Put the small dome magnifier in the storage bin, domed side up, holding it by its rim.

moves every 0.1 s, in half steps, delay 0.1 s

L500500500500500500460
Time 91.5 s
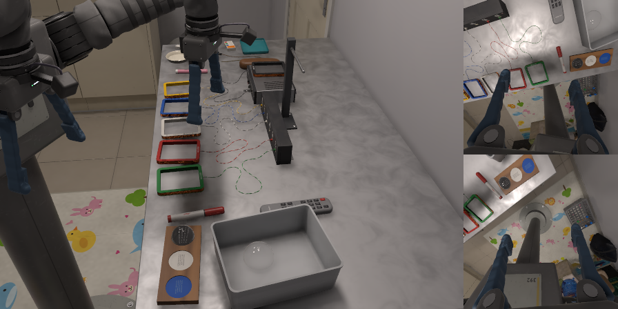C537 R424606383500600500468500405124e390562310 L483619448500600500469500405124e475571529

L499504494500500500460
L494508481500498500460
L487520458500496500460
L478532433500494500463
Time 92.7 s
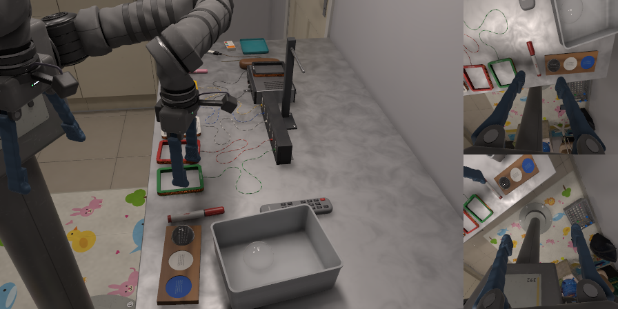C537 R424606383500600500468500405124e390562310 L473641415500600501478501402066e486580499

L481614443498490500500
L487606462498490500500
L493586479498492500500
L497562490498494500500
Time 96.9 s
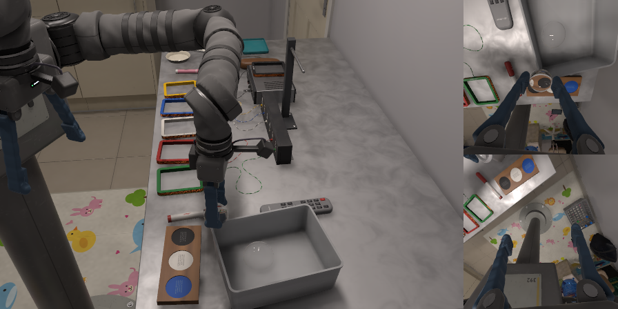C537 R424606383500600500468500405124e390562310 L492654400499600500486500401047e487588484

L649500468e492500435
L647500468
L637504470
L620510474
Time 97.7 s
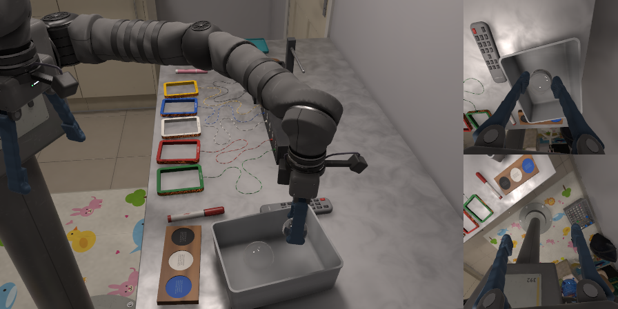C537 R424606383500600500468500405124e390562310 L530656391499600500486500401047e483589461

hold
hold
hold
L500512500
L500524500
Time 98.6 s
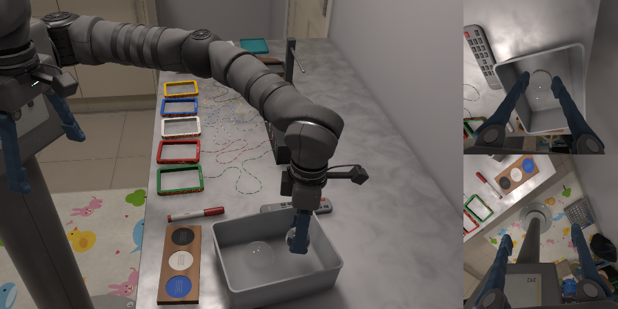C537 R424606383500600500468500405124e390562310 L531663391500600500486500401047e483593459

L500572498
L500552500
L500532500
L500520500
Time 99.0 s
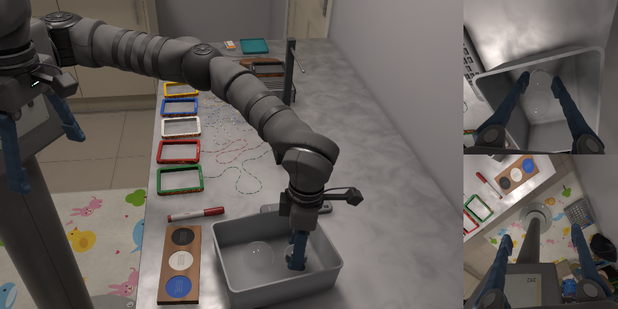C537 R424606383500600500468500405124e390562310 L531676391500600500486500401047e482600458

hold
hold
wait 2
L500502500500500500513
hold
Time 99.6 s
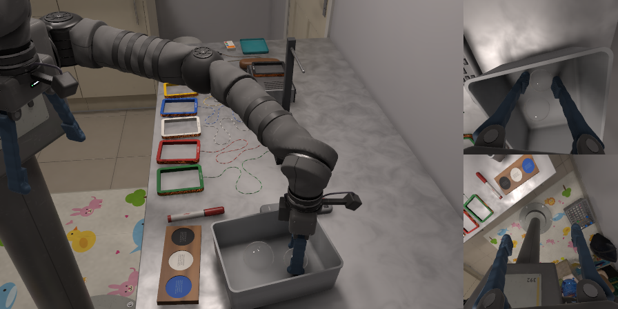C537 R424606383500600500468500405124e390562310 L531678391500600500486500401047e482602458

L500500500
hold
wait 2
L500498500
L500490500
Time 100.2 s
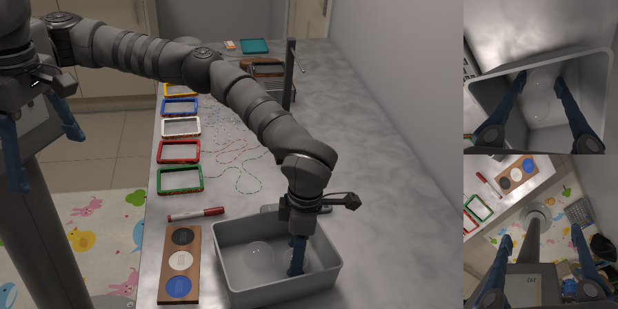C537 R424606383500600500468500405124e390562310 L531678391500600500486500401060e482602458

L500476500
L500452500
L500428500
L500402500
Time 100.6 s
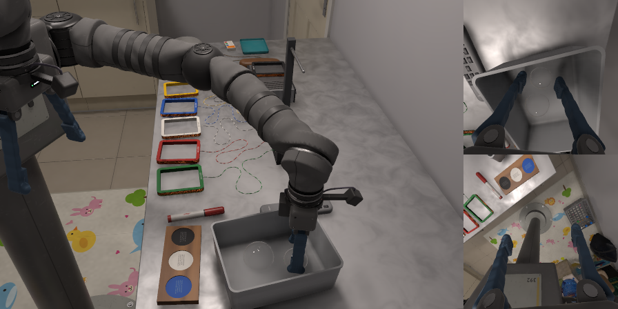C537 R424606383500600500468500405124e390562310 L531672391500600500486500401060e483598459

L500386500
L498384500
L498394500
L500418502e495460495
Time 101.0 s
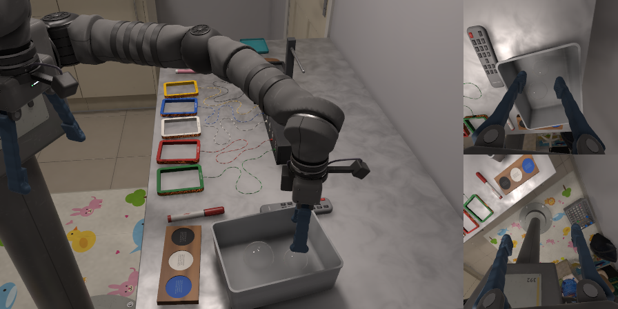C537 R424606383500600500468500405124e390562310 L531654391500600500486500401060e482588459

L500442500
L500468500
hold
L500494500
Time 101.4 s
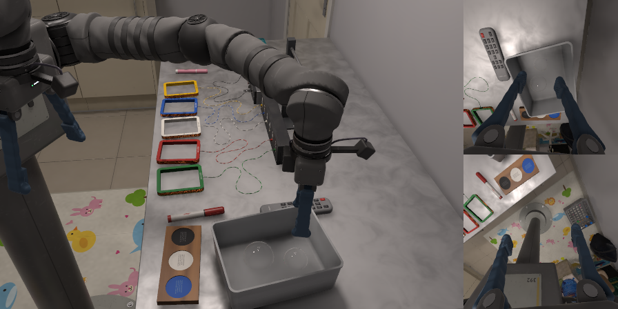C537 R424606383500600500468500405124e390562310 L531647391500600500486500401060e482585459

hold
hold
hold
hold
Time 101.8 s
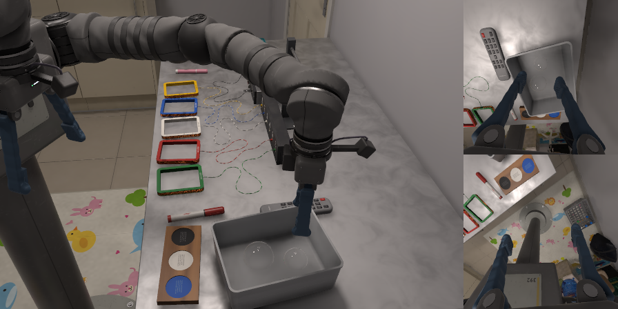C537 R424606383500600500468500405124e390562310 L531647391500600500486500401060e482584458

hold
hold
hold
hold
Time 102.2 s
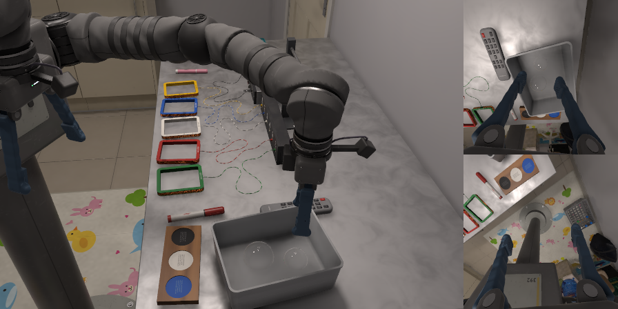C537 R424606383500600500468500405124e390562310 L531647391500600500486500401060e482584458

hold
hold
hold
hold
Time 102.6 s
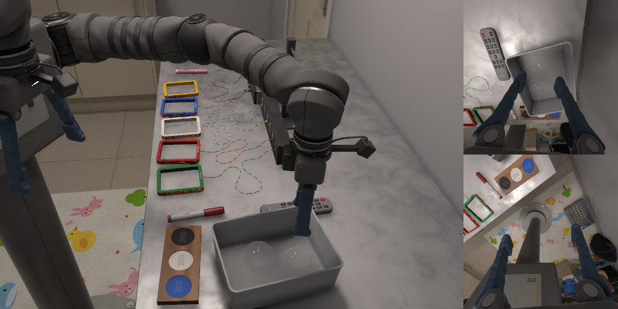C537 R424606383500600500468500405124e390562310 L531647391500600500486500401060e482584458

done
